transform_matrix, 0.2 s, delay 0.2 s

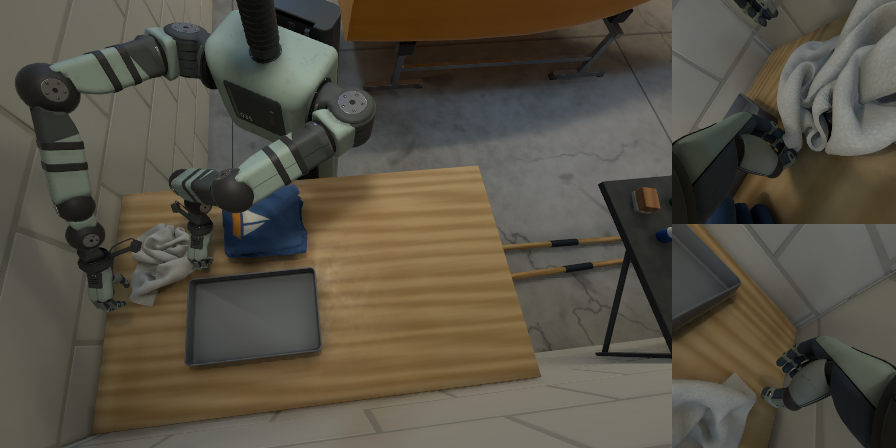R 635 -154 113, 3 1 -100, 93 38 4, 33, tips 13 17 105, 17 62 105, 3 63 105, -10 63 102. L 455 -72 13, 7 1 -100, -96 -29 -7, 3, tips 13 -37 101, 18 -52 104, 3 -54 104, -11 -52 102. Base. Camera 520 371 982, -33 -13 -94, -44 90 3
right matrix: -0.376 0.926 0.033 0.635 0.927 0.375 0.013 -0.154 0.000 0.035 -0.999 0.113; gripper: 0.033; thumb: 0.013 0.017 0.105; index: 0.017 0.062 0.105; middle: 0.003 0.063 0.105; ring: -0.010 0.063 0.102
left matrix: 0.287 -0.956 0.066 0.455 -0.958 -0.287 0.008 -0.072 0.012 -0.065 -0.998 0.013; gripper: 0.003; thumb: 0.013 -0.037 0.101; index: 0.018 -0.052 0.104; middle: 0.003 -0.054 0.104; ring: -0.011 -0.052 0.102
base: 0.000 0.000 0.000

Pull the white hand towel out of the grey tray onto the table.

right matrix: -0.376 0.926 0.032 0.635 0.927 0.375 0.013 -0.155 0.000 0.035 -0.999 0.113; thumb: 0.012 0.017 0.105; index: 0.017 0.063 0.105
left matrix: 0.288 -0.956 0.060 0.457 -0.958 -0.288 0.006 -0.072 0.011 -0.059 -0.998 0.010; gripper: 0.000; thumb: 0.014 -0.044 0.098; index: 0.018 -0.043 0.102; middle: 0.003 -0.050 0.103; ring: -0.011 -0.048 0.102
